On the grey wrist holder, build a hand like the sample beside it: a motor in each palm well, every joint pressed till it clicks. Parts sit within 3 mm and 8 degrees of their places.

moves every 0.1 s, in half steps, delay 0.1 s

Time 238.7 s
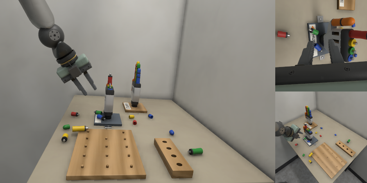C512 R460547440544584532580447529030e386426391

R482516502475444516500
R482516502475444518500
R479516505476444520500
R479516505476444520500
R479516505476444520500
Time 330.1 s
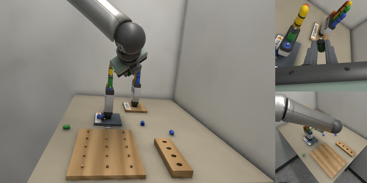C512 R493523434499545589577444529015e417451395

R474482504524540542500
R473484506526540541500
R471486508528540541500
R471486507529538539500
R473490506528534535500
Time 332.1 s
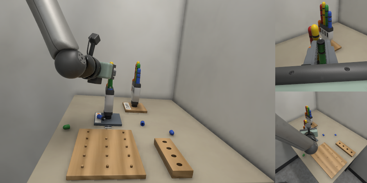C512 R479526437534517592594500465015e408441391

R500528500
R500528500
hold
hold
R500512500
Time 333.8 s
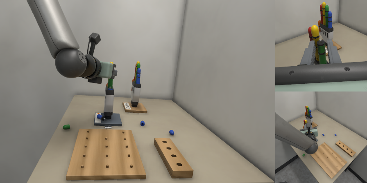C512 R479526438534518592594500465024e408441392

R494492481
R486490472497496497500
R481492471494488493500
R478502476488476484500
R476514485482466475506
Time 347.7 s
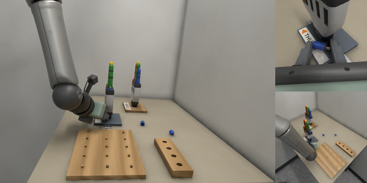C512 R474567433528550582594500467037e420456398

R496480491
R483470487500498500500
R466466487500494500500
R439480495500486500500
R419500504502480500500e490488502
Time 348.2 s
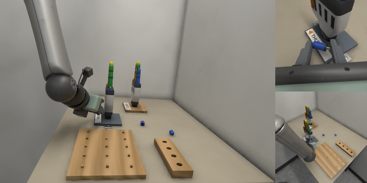C512 R465560430524550583596499472037e415449397

R428518506502482500500
R450530505500486502500
R474528504
R492518502
R500510500
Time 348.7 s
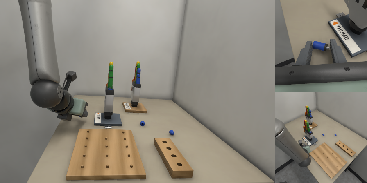C512 R454566431515550585598500482037e418452397

hold
hold
hold
R500506500
R500514500
R500514500
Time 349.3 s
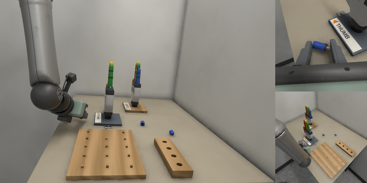C512 R454568431516550585598500482037e419454397

R500510498
R500506498
R500502500500500500512
hold
hold
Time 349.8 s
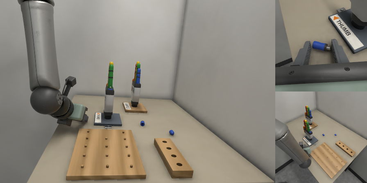C512 R454570431516550585598500482049e420455396

hold
R498492492
R497484484
R495478479495496497500
R495476479489488494500
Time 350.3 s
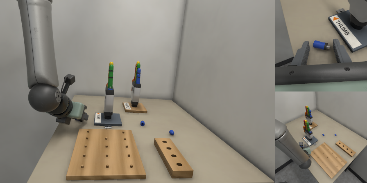C512 R453567428515551585599499483049e417452395

R494478491479478490500
R495484503471468488483
R496488509464460485500
R498488509459458482500
R498488509459456480500
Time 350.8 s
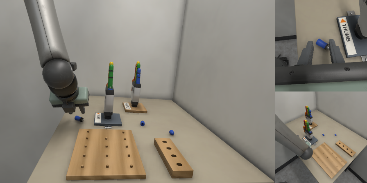C512 R452562428500570572598487512032e411444402

R497490507459456482500
R499492506459458482500
R501492506459458482500
R501494506459456482500e462486562
R501496506459456482500
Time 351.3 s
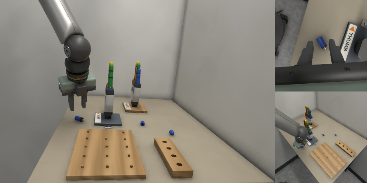C512 R452560429492593537581485557032e400437416

R503496505459458482500
R505496503462462484500
R503502503471470488500
R502510502482480492500
R502514500491490496500
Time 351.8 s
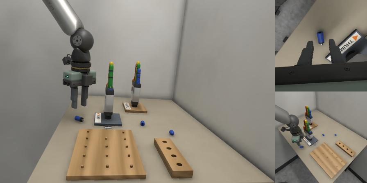C512 R453560431500600502553499585032e390436433

R500512500
R500508500
R500502500500500500500
R498500500
hold
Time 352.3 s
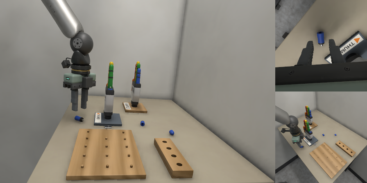C512 R453561431500600500552500586032e391437434

hold
hold
R500516500
R500534498
R500542498
R500538500
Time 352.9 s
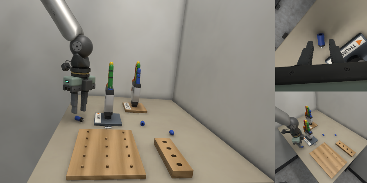C512 R453565430500600500552500586032e393438434

R500528500
R500516500
R500508500
hold
hold
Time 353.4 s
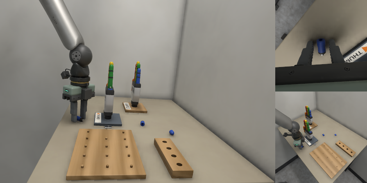C512 R453572430500600500552500585032e397442435

R500500500500500500468
hold
hold
hold
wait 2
R500488500
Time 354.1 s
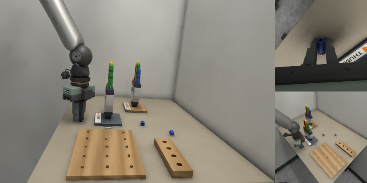C512 R453572430500600500552500585016e397442435

R500474500
R500462500502494502500
R502454500508486507500
R507456496515474513500
R511464495524462517500
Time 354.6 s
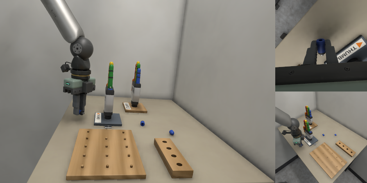C512 R453563430497600504545498589016e394437429

R512468497534456517500
R512464499541454511500e533506435
R514464499546454504500e529508438
R516468500547456500500
R518470500547458492500
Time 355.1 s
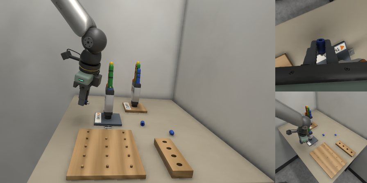C512 R456554430480593530510471595016e401438415

R517470502550462485500
R517470504551466480500
R521472503552468474500
R524474505550472468500
R524472505548476465500
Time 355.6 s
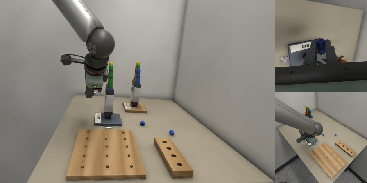C512 R462545431477572566467431564016e409443395

R522476505547480463500
R523476503546482459500
R525476503543486454500
R526476505540490450500
R526480505540494448500
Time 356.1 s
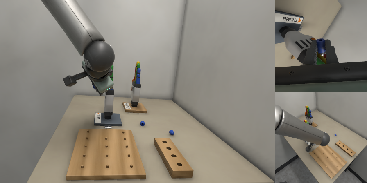C512 R469538432487545588430433524016e412448380

R528480504537496447500e512526461
R526480505535500445500e511526465
R526480505533502446500
R525480501531506444500
R523482501527508447500
